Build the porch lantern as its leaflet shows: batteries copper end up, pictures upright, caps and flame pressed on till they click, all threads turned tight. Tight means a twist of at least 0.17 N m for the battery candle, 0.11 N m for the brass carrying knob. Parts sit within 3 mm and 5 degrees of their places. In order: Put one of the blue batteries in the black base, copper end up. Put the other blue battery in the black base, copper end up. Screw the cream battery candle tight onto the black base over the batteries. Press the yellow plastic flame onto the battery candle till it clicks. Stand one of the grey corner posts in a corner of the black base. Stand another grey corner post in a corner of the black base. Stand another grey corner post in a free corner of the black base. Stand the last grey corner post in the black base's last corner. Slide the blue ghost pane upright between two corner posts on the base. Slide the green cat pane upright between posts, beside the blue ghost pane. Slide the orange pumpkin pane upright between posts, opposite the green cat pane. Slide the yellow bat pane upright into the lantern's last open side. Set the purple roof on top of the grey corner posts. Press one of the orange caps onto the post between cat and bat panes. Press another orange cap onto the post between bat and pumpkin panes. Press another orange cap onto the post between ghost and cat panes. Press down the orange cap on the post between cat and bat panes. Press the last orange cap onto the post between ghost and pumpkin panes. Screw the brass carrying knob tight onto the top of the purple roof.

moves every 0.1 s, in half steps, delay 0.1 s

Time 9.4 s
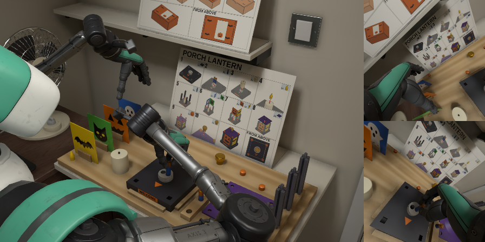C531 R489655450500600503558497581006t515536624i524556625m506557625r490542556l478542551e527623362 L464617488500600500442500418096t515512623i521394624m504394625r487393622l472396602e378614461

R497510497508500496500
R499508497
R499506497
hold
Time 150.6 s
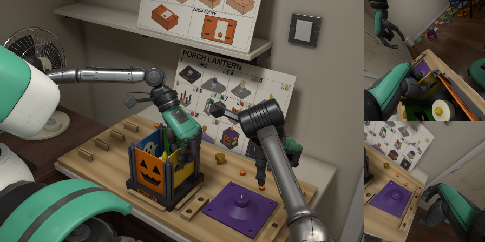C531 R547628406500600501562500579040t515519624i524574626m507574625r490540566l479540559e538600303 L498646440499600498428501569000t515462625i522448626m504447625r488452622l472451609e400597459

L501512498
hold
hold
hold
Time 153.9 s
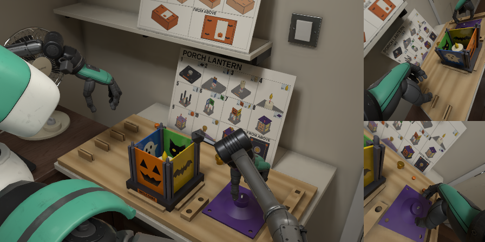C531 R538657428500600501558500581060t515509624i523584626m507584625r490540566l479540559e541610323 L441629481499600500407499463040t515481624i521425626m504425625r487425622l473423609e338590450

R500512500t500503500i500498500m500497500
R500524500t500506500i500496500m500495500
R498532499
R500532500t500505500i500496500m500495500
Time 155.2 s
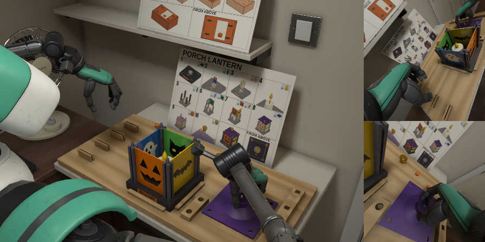C531 R538666428500600501558500581036t515521625i524571626m507571625r490540566l479540559e540613324 L441629481499600500407499463040t515481624i521425626m504425625r487425622l473423609e338590450

R500496500t501507499i500496499m500497499
R500474500t501508499r500500497l500500497
R498448499i499496499r500500497
R493418502t501510498i499494499m499495499r500500497l501501498
R486400506r500500497l501501498
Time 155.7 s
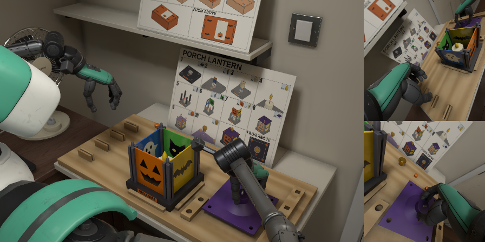C531 R538661428500600501558500581034t515522625i524570626m507571625r490540562l479540556e541612323 L441629481499600500407499463040t515481624i521425626m504425625r487425622l473423609e338590450

R477390512t501511498r500500497l500501498
R468394515t501512498i499493499m500494499l500500498
R452402520i499493498m500494498r500501497l500500498
R439412527l500501498
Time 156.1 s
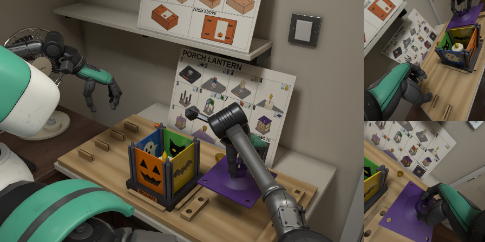C531 R534639430500600501558499581033t515522624i524570626m506570625r490540559l479541553e541606328 L441629481499600500407499463040t515481624i521425626m504425625r487425622l473423609e338590450

R427424533
R416438539r499501499l500501499
R409452543
R405464543
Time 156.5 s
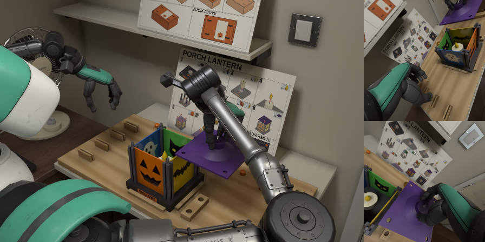C531 R519624436500600501558499581033t515522625i524569625m506570625r490541557l478542551e540601342 L441629481499600500407499463040t515481624i521425626m504425625r487425622l473423609e338590450

R402470545t501513497r500502499
R402476545
R407494542
R417514537
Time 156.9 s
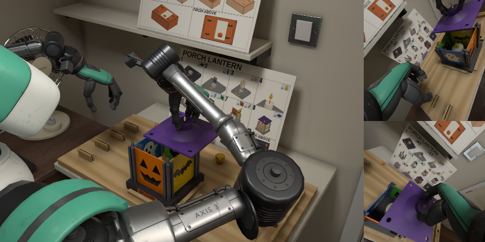C531 R501617445500600500558500581033t515522625i524569625m506570625r490543556l478542551e533596360 L441629481499600500407499463040t515481624i521425626m504425625r487425622l473423609e338590450

R449534522
R483546507
R501534498
hold
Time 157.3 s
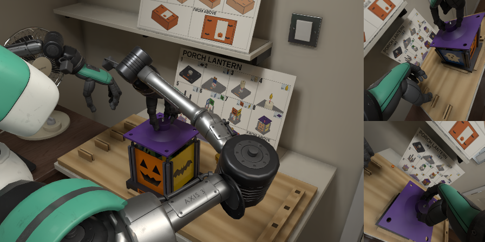C531 R487623451500600500558500581033t515522624i524569625m506570625r490543556l478542551e527597369 L441629482499600500407499463040t515481624i521425626m504425625r487425622l473423609e338590450

hold
hold
R499500502499500497500
R501502504497500497500
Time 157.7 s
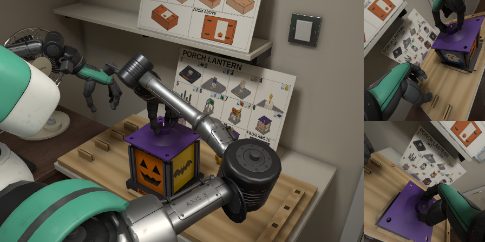C531 R487625451500600501558500581033t515522624i524569625m506570625r490543556l478542551e528598368 L441629481499600500407499463040t515481624i521425626m504425625r487425622l473423609e338590450

hold
R500502500501500498500
R498504499
R498508499
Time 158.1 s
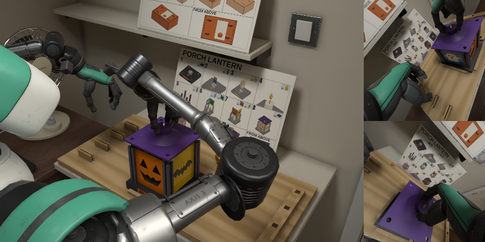C531 R487626452501600499558500581033t515522624i524569625m506570625r490543556l478542551e527598369 L441629482499600500407499463040t515481624i521425626m504425625r487425622l473423609e338590450

R498510499
R501512498
R501512498
R501510498
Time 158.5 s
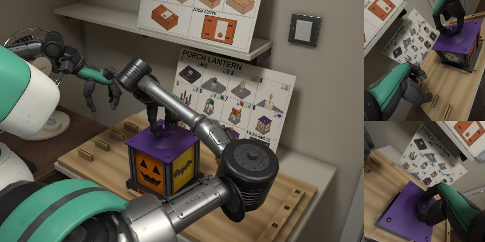C531 R487628451502600500558499581033t515522624i524569625m506570625r490543556l478542551e527599369 L441629482499600500407499463040t515481624i521425626m504425625r487425622l473423609e338590450

R500506500
hold
hold
Rt500509498i499495499m500496499
R500500500500502500500t500503500i500498500m500499500
